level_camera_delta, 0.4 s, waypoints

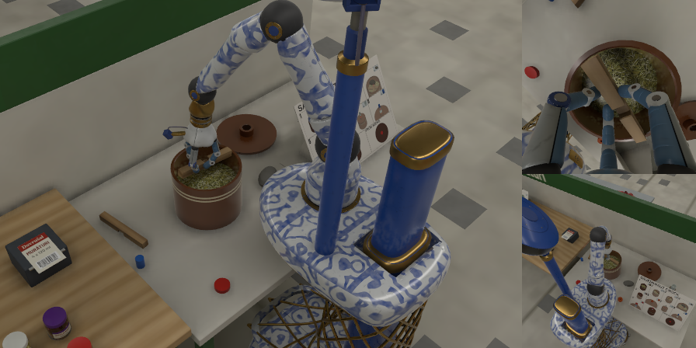R -152 1183 1276, -8 99 -7, 28 9 95, 27, tips 0 -21 145, 21 12 146, -18 9 145. Base. Camera 1381, 2 69 72, 100 -2 0

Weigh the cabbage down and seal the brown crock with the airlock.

R500549500500499501486t500502499i493496497m503501499 B500500500
